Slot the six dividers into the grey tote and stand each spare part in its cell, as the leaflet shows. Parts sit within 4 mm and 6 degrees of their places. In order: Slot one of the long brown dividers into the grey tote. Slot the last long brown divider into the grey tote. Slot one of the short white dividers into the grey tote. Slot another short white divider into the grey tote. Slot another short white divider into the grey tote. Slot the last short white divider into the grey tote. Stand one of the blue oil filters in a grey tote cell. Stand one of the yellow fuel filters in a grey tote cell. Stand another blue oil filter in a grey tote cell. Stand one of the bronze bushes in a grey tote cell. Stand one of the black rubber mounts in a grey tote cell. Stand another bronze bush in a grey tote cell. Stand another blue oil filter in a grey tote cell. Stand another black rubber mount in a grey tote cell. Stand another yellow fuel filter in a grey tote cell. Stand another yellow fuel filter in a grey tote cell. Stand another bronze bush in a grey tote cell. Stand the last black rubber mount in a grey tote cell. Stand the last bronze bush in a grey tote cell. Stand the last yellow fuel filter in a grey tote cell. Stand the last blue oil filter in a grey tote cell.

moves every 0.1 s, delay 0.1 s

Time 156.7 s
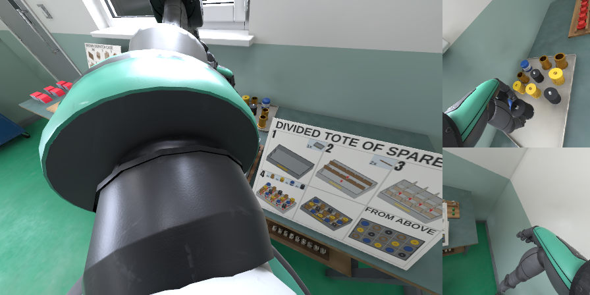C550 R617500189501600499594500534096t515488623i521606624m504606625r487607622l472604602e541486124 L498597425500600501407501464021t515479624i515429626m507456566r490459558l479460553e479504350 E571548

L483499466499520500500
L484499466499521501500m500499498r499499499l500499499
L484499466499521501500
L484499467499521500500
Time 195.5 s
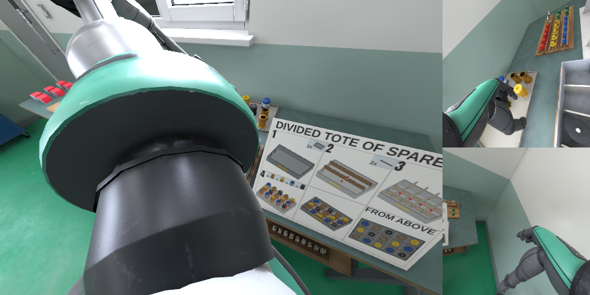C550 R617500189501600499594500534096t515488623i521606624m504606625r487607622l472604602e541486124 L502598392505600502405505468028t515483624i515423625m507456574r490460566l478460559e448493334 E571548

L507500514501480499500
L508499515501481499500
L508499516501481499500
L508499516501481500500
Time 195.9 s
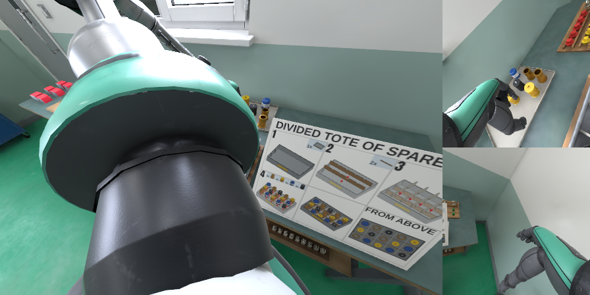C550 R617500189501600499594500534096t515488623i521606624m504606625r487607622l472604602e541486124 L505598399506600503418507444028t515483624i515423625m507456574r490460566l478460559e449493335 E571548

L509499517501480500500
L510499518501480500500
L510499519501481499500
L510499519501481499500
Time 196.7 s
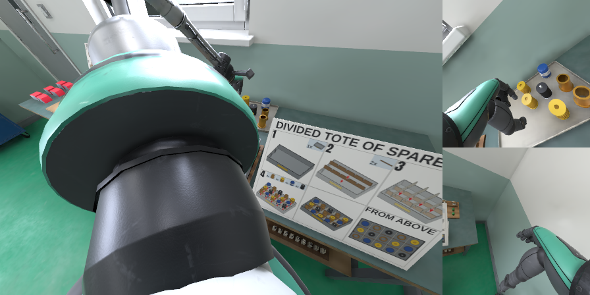C550 R617500189501600499594500534096t515488623i521606624m504606625r487607622l472604602e541486124 L513598415504600508460509409028t515483624i515423625m507456574r490460566l478460559e461492341 E571548

L516498530501481500500
L518498535501481500500
L522500540502482500500
L525504544502484500500
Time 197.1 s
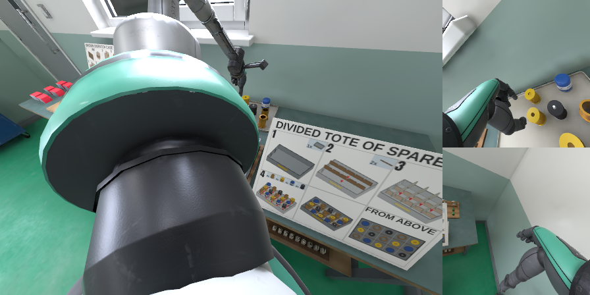C550 R617500189501600499594500534096t515488623i521606624m504606625r487607622l472604602e541486124 L519597428501600509486509401028t515483624i515423625m507456574r490460566l478460559e478494345 E571548

L521510538501488500500
L512517524500492500500
L504516511
L501508504
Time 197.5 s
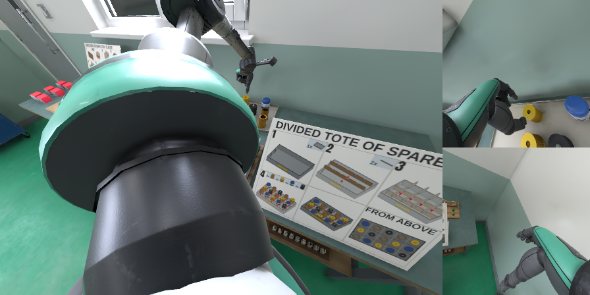C550 R617500189501600499594500534096t515488623i521606624m504606625r487607622l472604602e541486123 L526602440499600509502509400028t515483624i515423625m507456574r490460566l478460559e487508351 E571548

L500501501501500499500
hold
hold
L500509500t500505500i500495500
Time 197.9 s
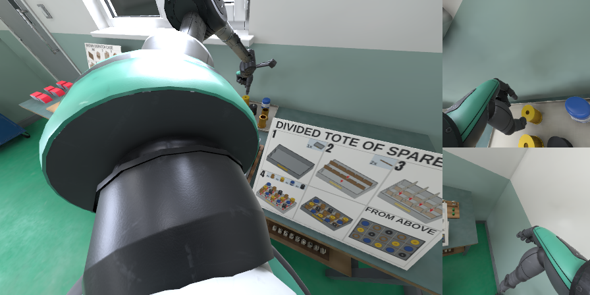C550 R617500189501600499594500534096t515488623i521606624m504606625r487607622l472604602e541486124 L526603441500599510503510401028t515483624i515423625m507456574r490460566l478460559e488510352 E571548

L500518500501500500500
L499524500
L500523500i500499500e513513502
L500522500
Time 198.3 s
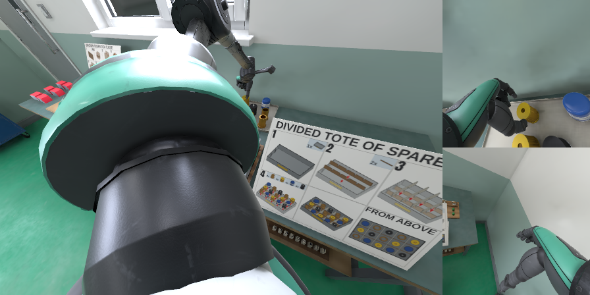C550 R617500189501600499594500534096t515488623i521606624m504606625r487607622l472604602e541486124 L526611441500599511503511401035t515487624i515419625m507456574r490460566l478460559e490514353 E571548

L501518500
L499511500
hold
L500500500
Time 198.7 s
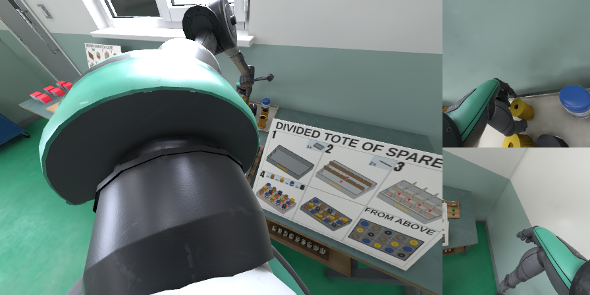C550 R617501189501600499594500534096t515488623i521606624m504606625r487607622l472604602e541487123 L526617441500599511503511401035t515487624i515419625m507456574r490460566l478460559e494519353 E571548

L500500500
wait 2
Lt500496500i500503500
Lt500494500i500505500
Li500505500
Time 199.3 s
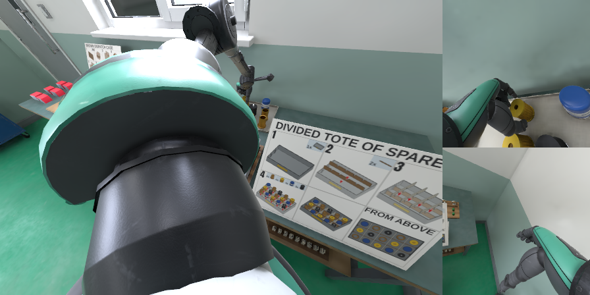C550 R617500189501600499594500534096t515488623i521606624m504606625r487607622l472604602e541487124 L526617441500599511503511401035t515487624i515419625m507456574r490460566l478460559e494519353 E571548

Lt500496500i500505500
Lt500497500i500505500
Lt500497500i500505500
Lt500497500i500505500
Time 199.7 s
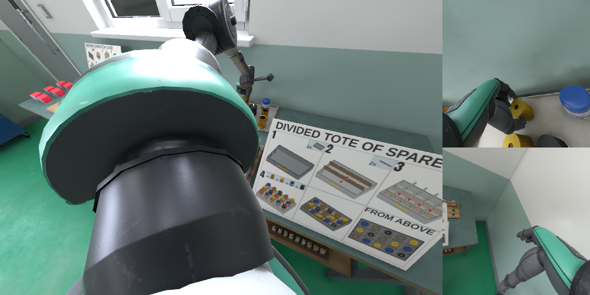C550 R617500190501600499594500534096t515488623i521606624m504606625r487607622l472604602e541487124 L526617441500599511503511401025t515481624i515426625m507456574r490460566l478460559e494519353 E571548

Lt500497500i500505500
Lt500500501i500501500
Lt500496499i501505499m500500499r500500499
Lt500491498i501509498m500500497r500500497l500500498
Lt501488498i502511498l501500497
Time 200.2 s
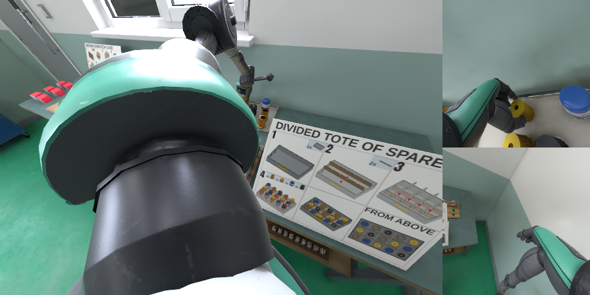C550 R617500190501600499594500534096t515488623i521606624m504606625r487607622l472604602e541487124 L526617441500599511503511401022t515480625i515429625m507456574r490460566l478460559e494519354 E571548

L500498500t501489498i501510498m500500497r500500497
L500487500t501488498i501511498m500500497r500500497l501499498
L499474500500501500500m500500497l500500498
L499460496500503500500m500500497r500500497l500500498e482471495
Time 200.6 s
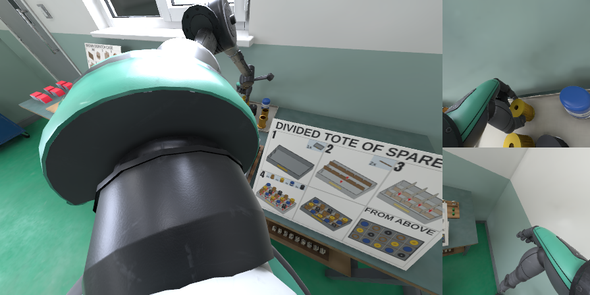C550 R617500190501600499594500534096t515488623i521606624m504606625r487607622l472604602e541487123 L526616441500599511503511401021t515479624i515430625m507456570r491460562l479460556e493518353 E571548

L497455491500507500500e480464492
L495462483500512500500m500500497r500500497l500499498
L492474476500517500500
L489487470500520501500m500500497r499499498l500499498
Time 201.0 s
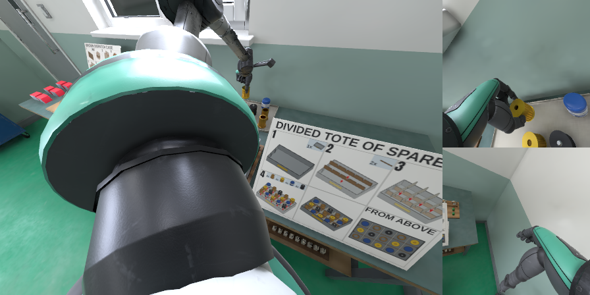C550 R617500189501600499594500534096t515488623i521606624m504606625r487607622l472604602e541486124 L525600438501599512493512401020t515478624i515430625m507456567r491460559l479460554e485504350 E571548

L488494468499520500500
L489499467499520500500
L489500467499520500500m500499498r500499499l500499499
L489500467499521500500
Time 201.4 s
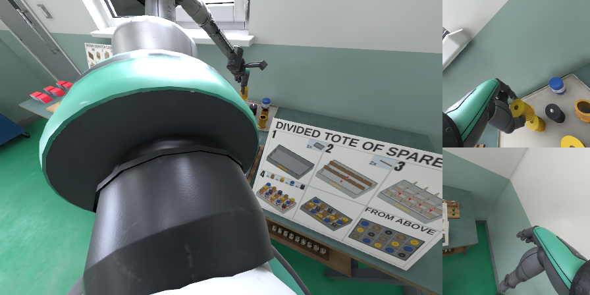C550 R617500189501600499594500534096t515488623i521606624m504606625r487607622l472604602e541486124 L521596426504599511466512407020t515478624i515430625m507456564r490459557l478459552e473496346 E571548

L489500468499521500500
L489500469499520500500r500498499l500500499
L488500470499520500500
L488499471499520500500
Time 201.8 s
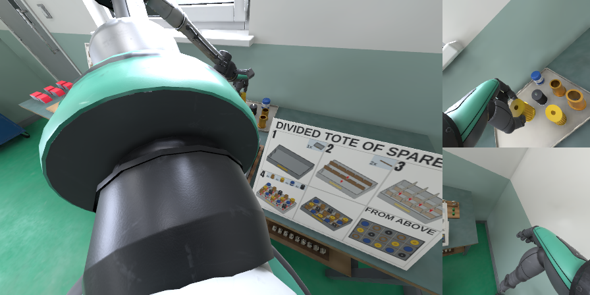C550 R617500189501600499594500534096t515488623i521606624m504606625r487607622l472604602e541486124 L518596414507599509444512418021t515478624i515430625m507455562r490459556l478458551e459494341 E571548

L488499471499521501500
L488499472499521501500
L487499472500520500500
L487499472500520500500
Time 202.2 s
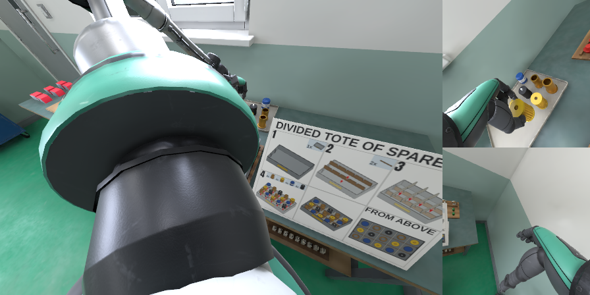C550 R617500189501600499594500534096t515488623i521606624m504606625r487607622l472604602e541486124 L514596402508599507423511437021t515478624i515430625m507455562r490457556l478458551e452492336 E571548

L487499473499520500500
L487499474499521501500
L487499474499521500500
L486499473499520500500
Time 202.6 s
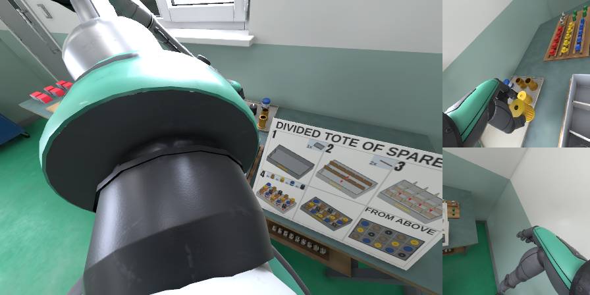C550 R617500189501600499594500534096t515488623i521606624m504606625r487607622l472604602e541486124 L508596389510599504407511465021t515478624i515430625m507455562r490457556l478458551e447490332 E571548

L486499474499520500500
L486499474500520501500
L485499474500520501500
L485499474499521500500
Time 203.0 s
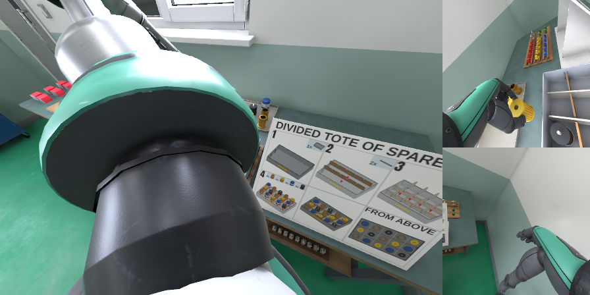C550 R617500189501600499594500534096t515488623i521606624m504606625r487607622l472604602e541486124 L503595378511599501401511492021t515478624i515430625m507455562r490457556l478458551e445489330 E571548

L485499475499521500500
L485499475499520500500
L484499475499520501500
L483499474499520501500
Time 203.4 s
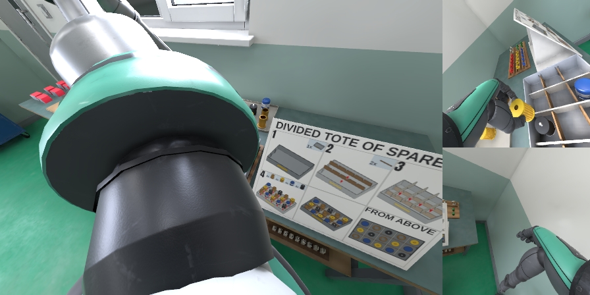C550 R617500189501600499594500534096t515488623i521606624m504606625r487607622l472604602e541486124 L497595369511599499402511517021t515478624i515430625m507455562r490457556l478458551e445487327 E571548

L483499474500521501500
L483499474500521500500
L482499475499520500500
L481499475499520501500
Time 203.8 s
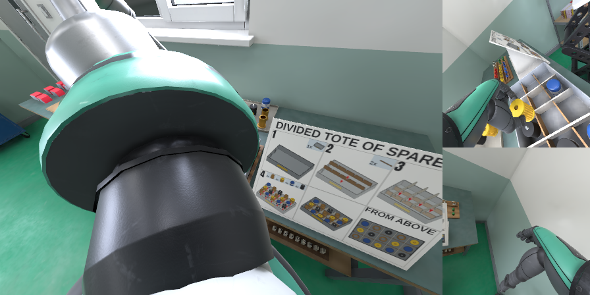C550 R617500189501600499594500534096t515488623i521606624m504606625r487607622l472604602e541486124 L490595357510599496413511548021t515478624i515430625m507455562r490457556l478458551e445485325 E571548

L481499474500520501500
L481499474500521501500e499495493
L480500473499521500500e499496494
L480504474499520500500
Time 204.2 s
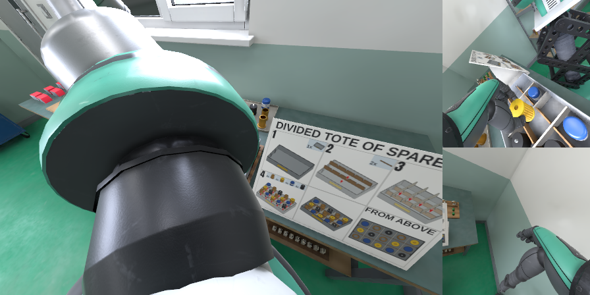C550 R617500189501600499594500534096t515488623i521606624m504606625r487607622l472604602e541486124 L482594346508599493430510570021t515478624i515430625m507455562r490457556l478458551e445483323 E571548

L482509477499519501500
L488513485500516501500
L494514493500511501500
L498510498500506500500
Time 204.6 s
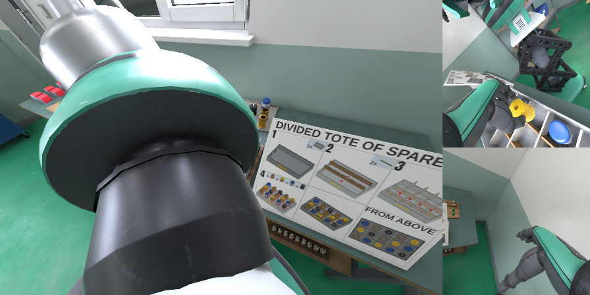C550 R617500189501600499594500534096t515488623i521606624m504606625r487607622l472604602e541486124 L475597337505599491451510586021t515478624i515430625m507455562r490457556l478458551e446482323 E571548

hold
L500500500
hold
L500501500
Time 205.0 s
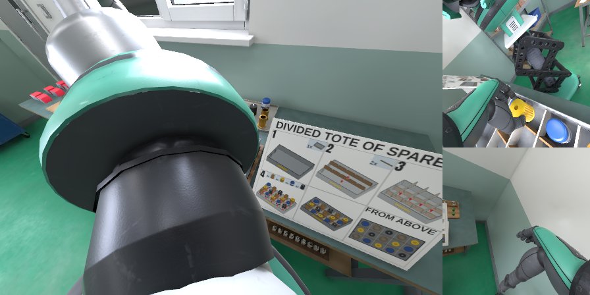C550 R617500189501600499594500534096t515488623i521606624m504606625r487607622l472604602e541486124 L474600336505599491455510589021t515478624i515430625m507455562r490457556l478458551e446484325 E571548

L500509500
L499519500
L499527500
L499529500
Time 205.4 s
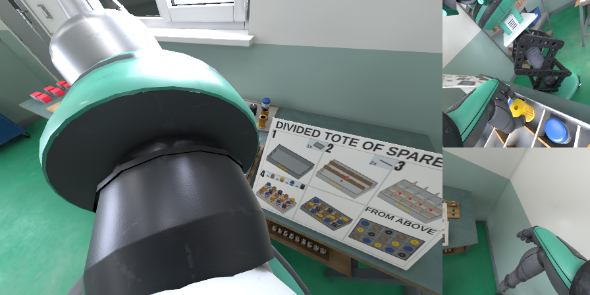C550 R617500189501600499594500534096t515488623i521606624m504606625r487607622l472604602e541486124 L474604336505599491455510589021t515478624i515430625m507455562r490457556l478458551e446486328 E571548

L500524500
L500517499
L500512500
L500509500
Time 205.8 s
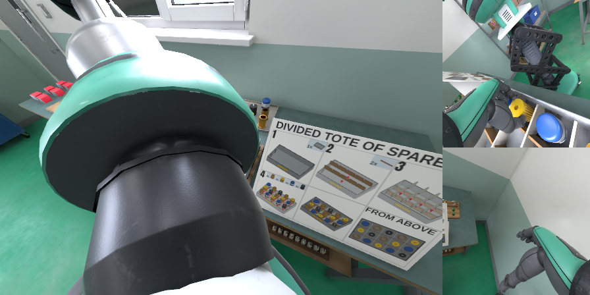C550 R617500189501600499594500534096t515488623i521606624m504606625r487607622l472604602e541486123 L474614336505599490455511589021t515478624i515430625m507455562r490457556l478458551e446493334 E571548

hold
hold
hold
Lt501491498i501508498
Lt500497500i500503500
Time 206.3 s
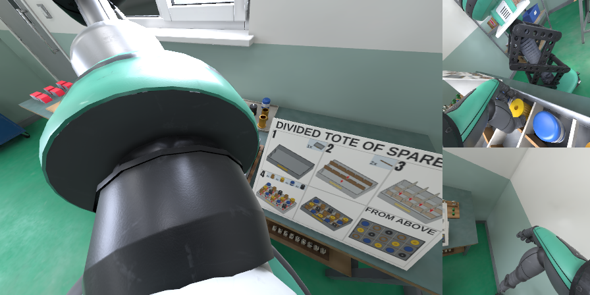C550 R617500189501600499594500534096t515488623i521606624m504606625r487607622l472604602e541486124 L474616336505599491455510589021t515478624i515430625m507455562r490457556l478458551e447495335 E571548

Lt500501500i500499500
L500500500t500501500i500499500
Lt500502500i500498500
Lt500502500i500498500
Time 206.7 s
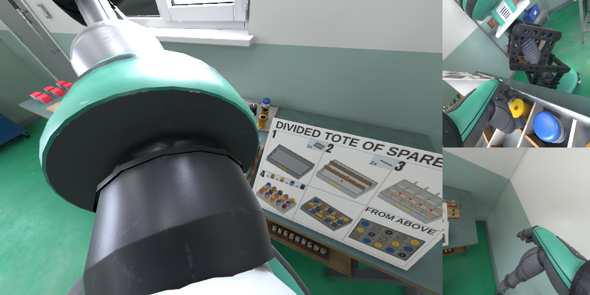C550 R617500189501600499594500534096t515488623i521606624m504606625r487607622l472604602e541486124 L474616336505599491455510589024t515480624i515428625m507455562r490457556l478458551e447495335 E571548

Lt500504500i500496500
Lt500502500i500496500m500501502r500501502l500501501
Lm500501506r500502504l500502504
Lr500503505l501503504
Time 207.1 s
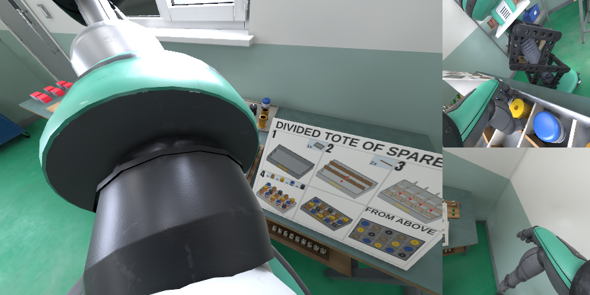C550 R617500189501600499594500534096t515488623i521606624m504606625r487607622l472604602e541486124 L474616336505599491455510589028t515483624i515424626m507456563r490458557l478459551e447495335 E571548

L500498500m500500506r500501506l501501505
L500488499m500500506
L501476501m500500505r500500504l500500503
L504463508500496500500
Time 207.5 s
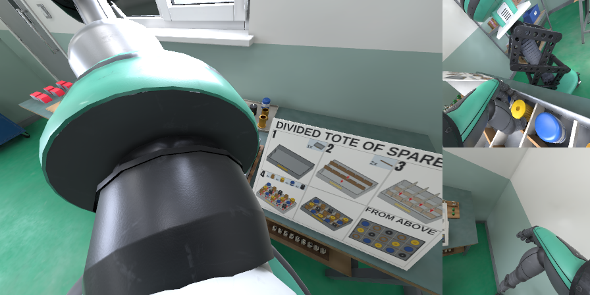C550 R617500189501600499594500534096t515488623i521606624m504606625r487607622l472604602e541486123 L474613336505599491455510589028t515483624i515423626m507456572r490459563l478460557e447494334 E571548

L509458517500491501500m499500502r500500502l500500502e496478478
L515468530501486501500
L521483542501482501500m500500501r500500501
L524494548501480500500
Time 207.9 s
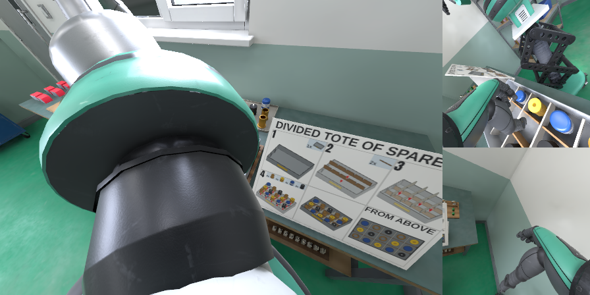C550 R617500189501600499594500534096t515488623i521606624m504606625r487607622l472604602e541486124 L478599345505600493443509582028t515483624i515423626m506457574r490459565l478461559e446486327 E571548

L524498549501480500500
L523499547501480501500
L522499545501480501500
L522498544502480501500
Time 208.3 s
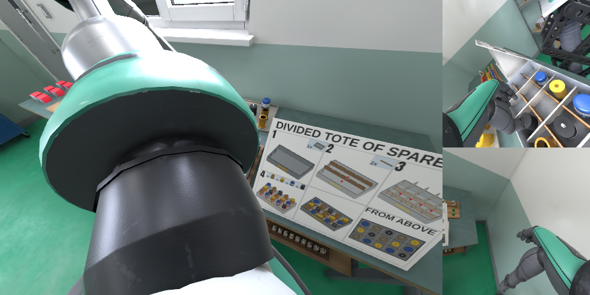C550 R617500189501600499594500534096t515488623i521606624m504606625r487607622l472604602e541486123 L488598364505600494423508563028t515483624i515423626m506456574r490460566l478460559e447490332 E571548

L522499544502480501500
L522499544502480501500
L522500545502480501500
L523499545502480501500
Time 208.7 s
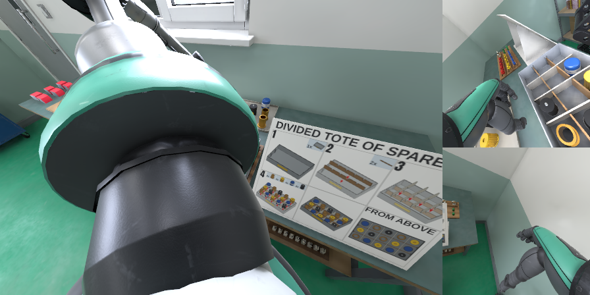C550 R617500189501600499594500534096t515488623i521606624m504606625r487607622l472604602e541486124 L497598382505600497408505539028t515483624i515423626m506456574r490460566l478460559e450495338 E571548

L523499545501480501500
L523499545501480501500
L523499545501480502500
L523499546501480502500
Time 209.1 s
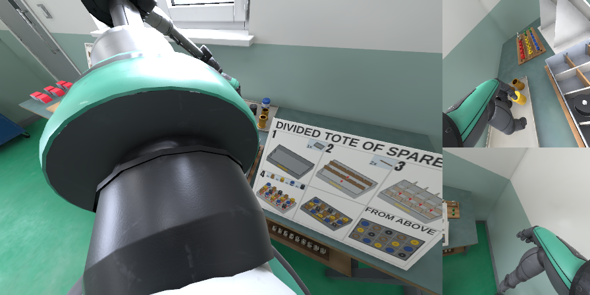C550 R617500189501600499594500534096t515488623i521606624m504606625r487607622l472604602e541486124 L506597400503600498401503513028t515483624i515423626m506456574r490460566l478460559e455501343 E571548

L524499547502480501500
L525501548502480501500
L525505546501481501500
L517513533501484501500
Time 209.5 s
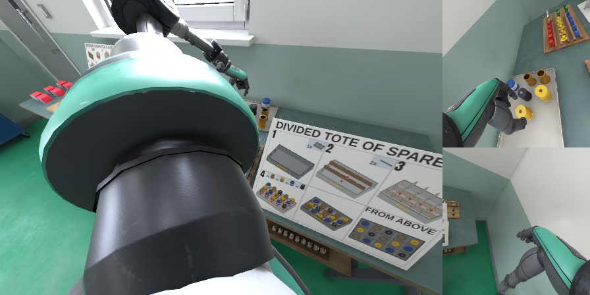C550 R617500189501600499594500534096t515488623i521606624m504606625r487607622l472604602e541486124 L515597419501600499401501485028t515483624i515423626m506456574r490460566l478460559e463509349 E571548

L508519519501488501500
L503514508
hold
hold
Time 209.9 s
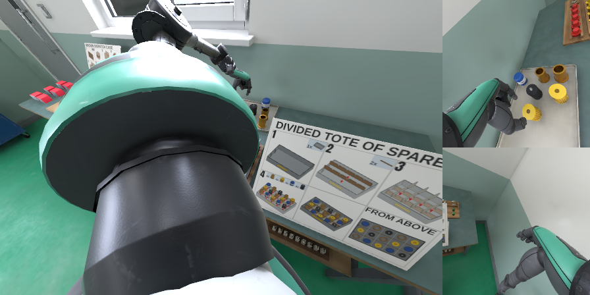C550 R617500189501600499594500534096t515488623i521606624m504606625r487607622l472604602e541486123 L519603426500600499404499472028t515483624i515423626m506456574r490460566l478460559e467517352 E571548

hold
L499510500t500503500i500498500
L499520500t500505500i500496500
L499527499
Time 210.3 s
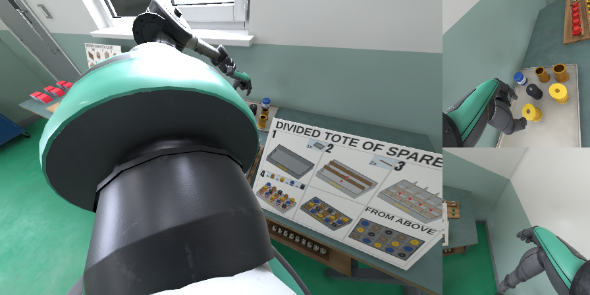C550 R617500189501600499594500534096t515488623i521606624m504606625r487607622l472604602e541486124 L518605426500600500404500472030t515484624i515422626m506456574r490460566l478460559e467518353 E571548

L500526500
L500523500t500501500e493525500
L500519500
L500511500501500499500
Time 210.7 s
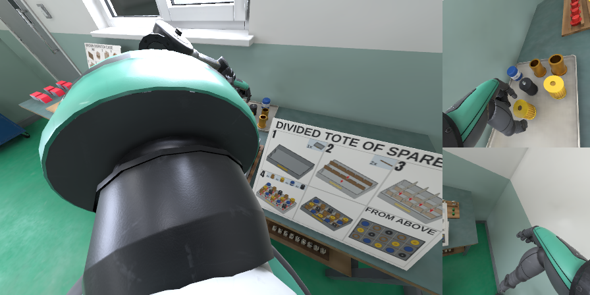C550 R617500189501600499594500534096t515488623i521606624m504606625r487607622l472604602e541486124 L518614425499600500404499472035t515488624i515419626m506456574r490460566l478460559e466528353 E571548

L499505500
hold
hold
Lt500497500i500503500
Lt500495500i500505500
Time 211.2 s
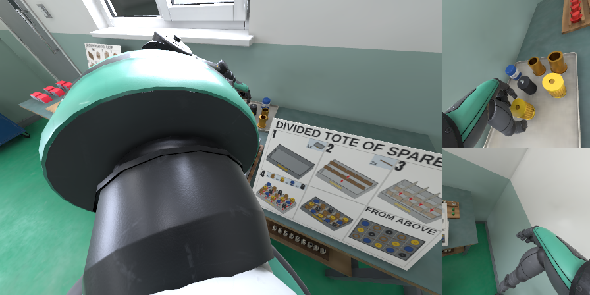C550 R617500189501600499594500534096t515488623i521606624m504606625r487607622l472604602e541486124 L518617426500600500404500472035t515488624i515419626m506456574r490460566l478460559e465531353 E571548

Lt500495500i500505500
Lt500496500i500506500
Lt500496500i500506500
Lt500496500i500506500
